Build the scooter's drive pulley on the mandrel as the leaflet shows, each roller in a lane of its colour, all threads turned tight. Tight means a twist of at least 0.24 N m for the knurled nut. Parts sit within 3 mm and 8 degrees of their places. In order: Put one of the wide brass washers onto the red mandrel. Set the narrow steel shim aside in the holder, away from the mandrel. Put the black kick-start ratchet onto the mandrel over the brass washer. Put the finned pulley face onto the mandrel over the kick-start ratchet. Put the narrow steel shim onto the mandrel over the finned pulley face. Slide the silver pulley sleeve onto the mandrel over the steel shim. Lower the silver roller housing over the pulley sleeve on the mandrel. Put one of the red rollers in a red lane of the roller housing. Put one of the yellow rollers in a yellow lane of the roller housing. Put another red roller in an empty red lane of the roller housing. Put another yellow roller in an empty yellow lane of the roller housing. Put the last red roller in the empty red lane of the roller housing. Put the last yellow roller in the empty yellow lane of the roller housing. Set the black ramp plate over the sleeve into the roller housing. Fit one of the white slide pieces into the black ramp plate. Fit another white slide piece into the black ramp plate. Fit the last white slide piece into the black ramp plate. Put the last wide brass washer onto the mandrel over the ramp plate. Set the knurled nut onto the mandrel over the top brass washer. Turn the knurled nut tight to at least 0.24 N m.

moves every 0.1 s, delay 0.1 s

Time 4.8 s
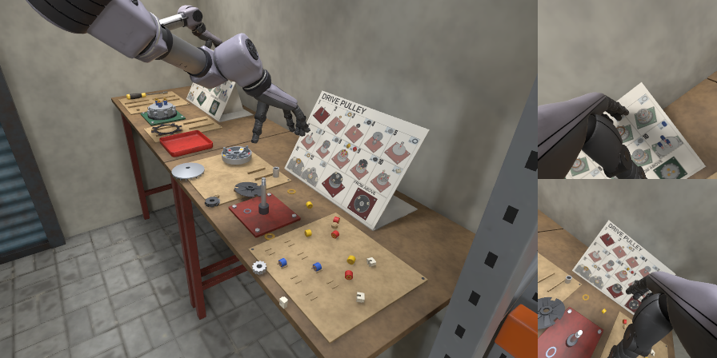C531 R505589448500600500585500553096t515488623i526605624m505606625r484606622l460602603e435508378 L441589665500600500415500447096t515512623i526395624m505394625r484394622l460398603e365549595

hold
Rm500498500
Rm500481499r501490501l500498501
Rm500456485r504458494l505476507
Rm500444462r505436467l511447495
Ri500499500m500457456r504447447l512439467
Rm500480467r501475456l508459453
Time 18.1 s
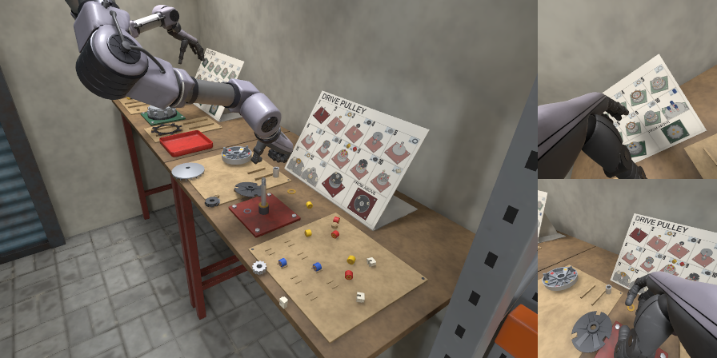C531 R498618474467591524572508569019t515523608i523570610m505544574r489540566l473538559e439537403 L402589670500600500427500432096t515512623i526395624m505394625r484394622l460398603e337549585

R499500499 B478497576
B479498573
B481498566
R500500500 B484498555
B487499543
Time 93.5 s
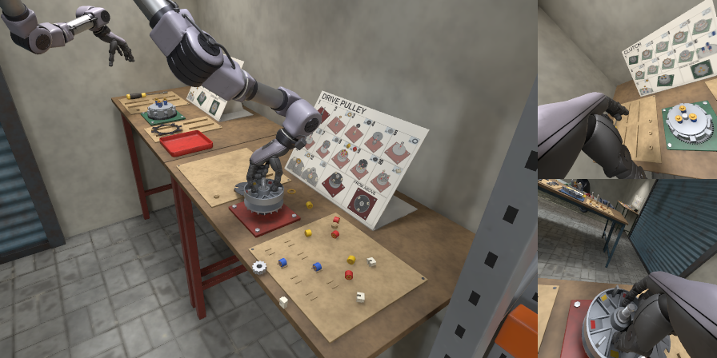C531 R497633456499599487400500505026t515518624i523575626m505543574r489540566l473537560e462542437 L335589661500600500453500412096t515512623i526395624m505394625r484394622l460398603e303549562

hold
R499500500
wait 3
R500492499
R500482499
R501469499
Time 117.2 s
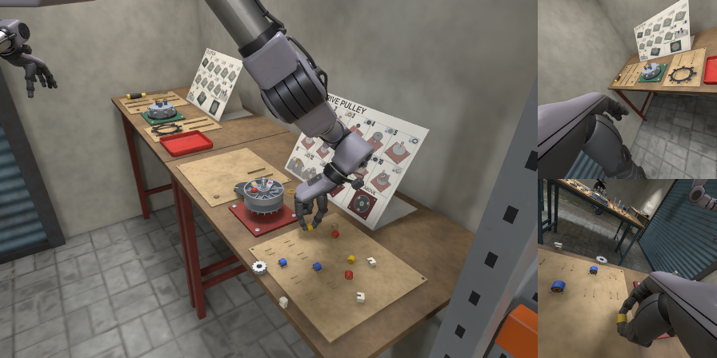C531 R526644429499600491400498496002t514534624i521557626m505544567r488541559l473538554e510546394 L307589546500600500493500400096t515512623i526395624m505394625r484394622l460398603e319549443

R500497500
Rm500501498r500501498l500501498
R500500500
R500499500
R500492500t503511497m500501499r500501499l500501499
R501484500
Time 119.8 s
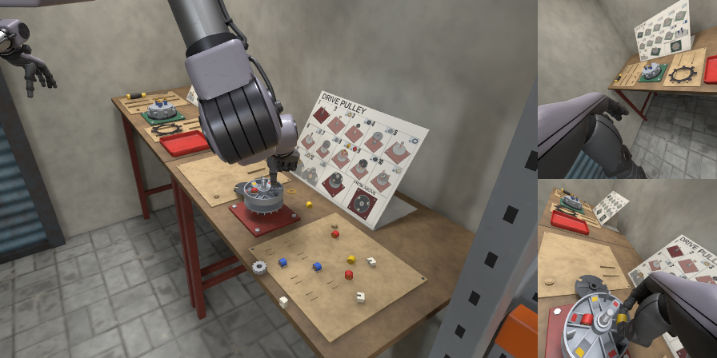C531 R505628456491599506523496597003t514534624i521557626m505545563r488543555l472540551e489547357 L307589546500600500493500400096t515512623i526395624m505394625r484394622l460398603e319549443

hold
hold
hold
Rt504511497l500501500
R500500500500499500500
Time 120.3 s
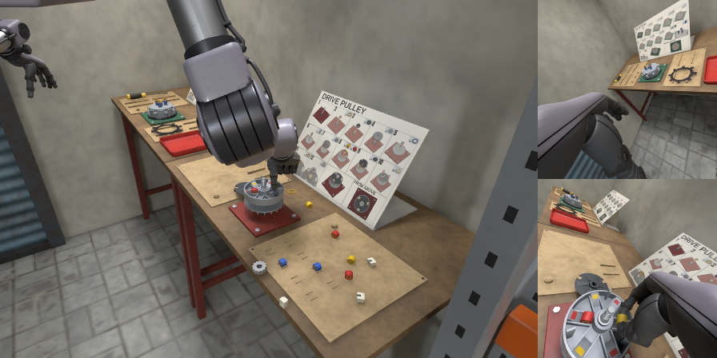C531 R505628455491599506523496597003t514534624i521557626m505545563r488543555l472540551e489547357 L307589546500600500493500400096t515512623i526395624m505394625r484394622l460398603e319549443

R500502500499497499500
R500503501499497499500
R499504501
R500504500
R500504499
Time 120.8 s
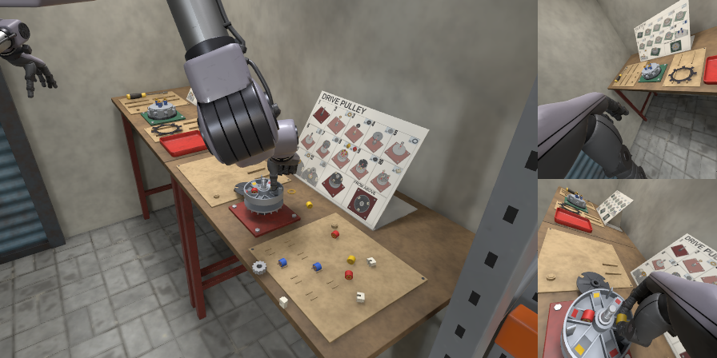C531 R505630456492600505520497598003t515533624i521557626m505545563r488543555l472541551e489548358 L307589546500600500493500400096t515512623i526395624m505394625r484394622l460398603e319549443

R500504500500499500500
R500504500500498500500
Rt501506499i499494498
Rt500501500i500499500
R500500501t500499500i500501500
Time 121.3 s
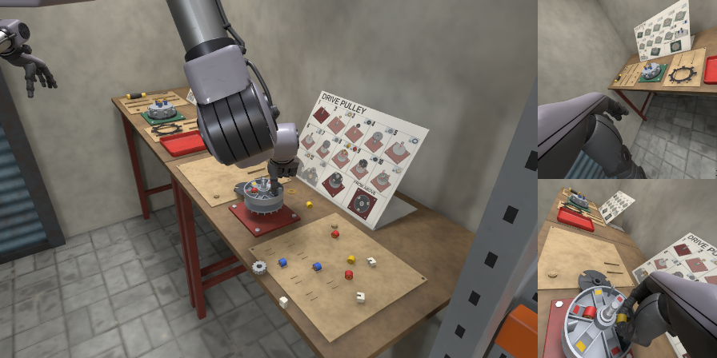C531 R505631456492600505519497598004t515533624i521557626m505545563r488543555l472541551e489548359 L307589546500600500493500400096t515512623i526395624m505394625r484394622l460398603e319549443

hold
Rt500499500i500501500
Ri500501500
Rt500497500i500503500
hold
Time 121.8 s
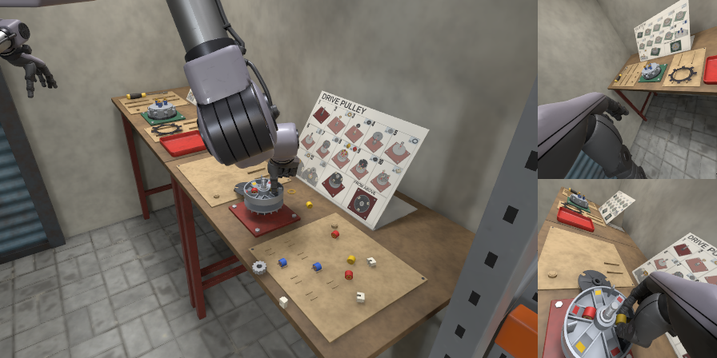C531 R505631456492600505519497598007t515531625i522559626m505545563r488543555l472541551e489548359 L307589546500600500493500400096t515512623i526395624m505394625r484394622l460398603e319549443

Ri500503500m500500501r500500501
Rt501498500
hold
Rt501498500
hold
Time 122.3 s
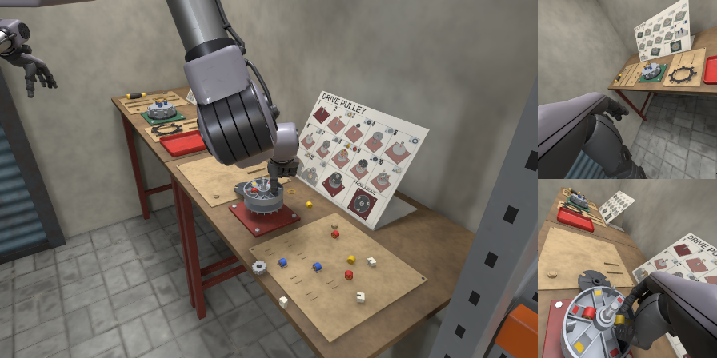C531 R505631456492600505519497598010t515529624i522562626m505545564r488543556l472541551e489548359 L307589546500600500493500400096t515512623i526395624m505394625r484394622l460398603e319549443

hold
R500492499t500496500i500504500m500499502r500499502l500499502
R500483499t500495500m500499505r500498505l501498505
R504478497t499497500m500500506r500497507l501497505
R509478494500502499500t500501500m500500506r500498506l500498506
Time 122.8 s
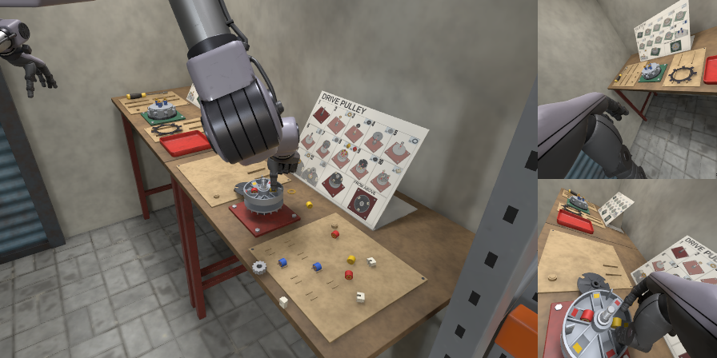C531 R505626455492600505519497598016t515524624i522566626m505544568r489541561l473538555e492545356 L307589546500600500493500400096t515512623i526395624m505394625r484394622l460398603e319549443

R522485484500509494500m500499505r500499505
R534495475499516489500t500502500m500499504l500500503
R542505467498524485500
R546510466497530481500
R547517465496533479500m500500501
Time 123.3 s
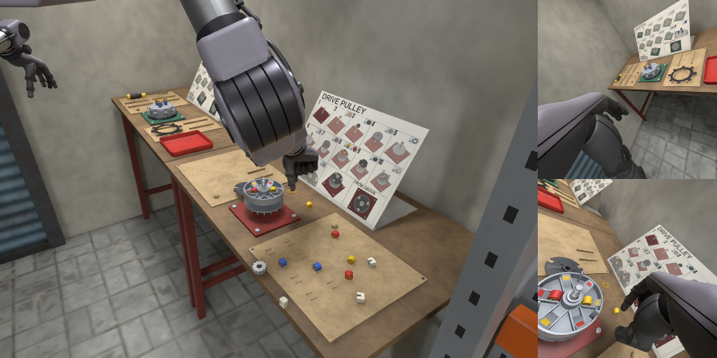C531 R523624442512599501547493588014t515527624i522566626m505544574r489540566l473538559e495539349 L308589546500600500493500400096t515512623i526395624m505394625r484394622l460398603e319549443

R547523467494533479500
R542531471492530482500
R535535476491526486500
R522532485493517491500
R510524493496509495500
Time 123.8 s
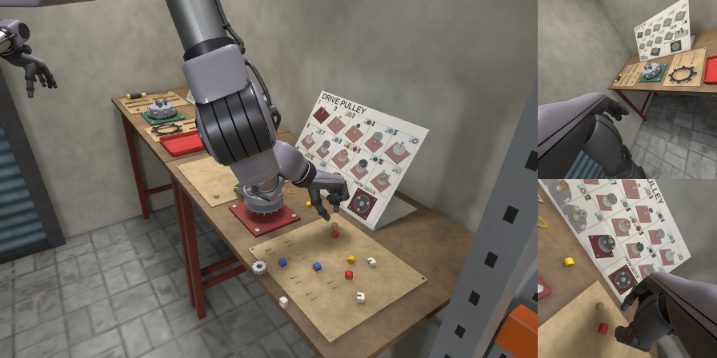C531 R543638428534591477579485559014t515527624i522566626m505544574r489540566l473538559e487550361 L307589546500600500493500400096t515512623i526395624m505394625r484394622l460398603e319549443

R502514497
hold
hold
hold
hold
hold
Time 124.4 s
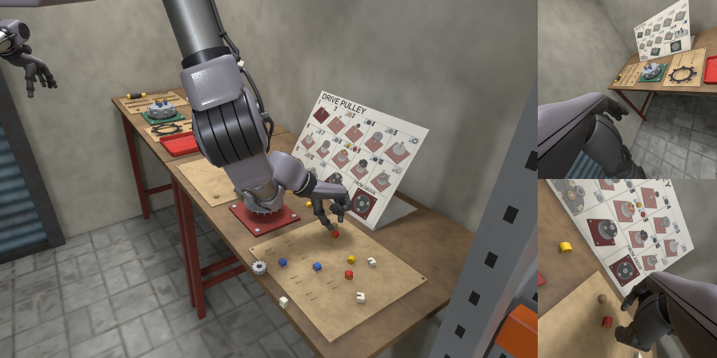C531 R544641427535590475581485557014t515527624i522566626m505544574r489540566l473538559e486552364 L307589546500600500493500400096t515512623i526395624m505394625r484394622l460398603e319549443

hold
R500500501
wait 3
R500507500
R500514500
R500516500500501500500
